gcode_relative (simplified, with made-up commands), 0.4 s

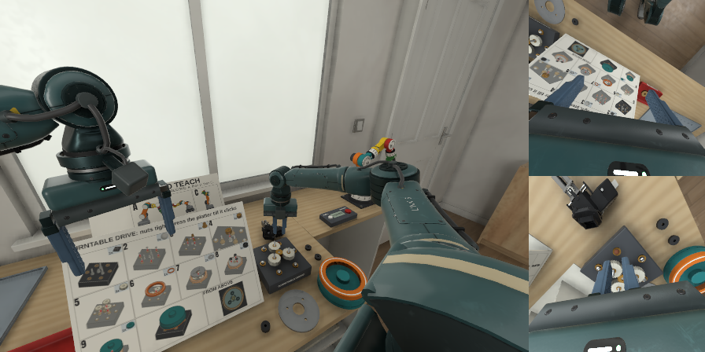R 475 -480 113, 0 0 -100, -72 -70 0, 19. L 412 -65 355, 0 0 -100, 0 100 0, 110. Base. Camera 98 -62 573, 68 -62 -40, -67 -74 0

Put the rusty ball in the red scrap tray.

T1 G91 G1 X-0.5 Y-0.1 Z-21.1 A0.1 B-0.1 C-0.2 S19.0
